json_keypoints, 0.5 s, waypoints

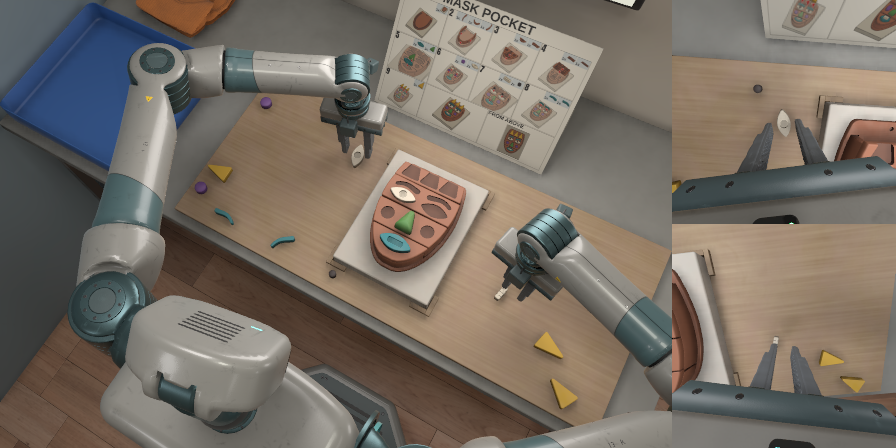R 507 -247 85, 0 0 -100, -25 -97 0, 25. L 645 186 52, 0 0 -100, 22 -98 0, 41. Base. Camera 66 -211 1264, 30 26 -92, 51 -86 -8
{"right": {"points": [507.3, -246.9, 204.5, 512.4, -225.1, 84.4, 501.2, -269.1, 84.6]}, "left": {"points": [644.8, 185.8, 172.2, 651.7, 155.9, 52.3, 638.4, 215.6, 52.2]}, "base": [0.0, 0.0, 0.000]}

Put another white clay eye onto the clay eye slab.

{"right": {"points": [507.5, -246.8, 204.4, 512.5, -224.9, 84.3, 501.3, -269.0, 84.5]}, "left": {"points": [645.5, 185.2, 152.9, 652.6, 155.4, 32.9, 638.8, 215.1, 32.9]}}
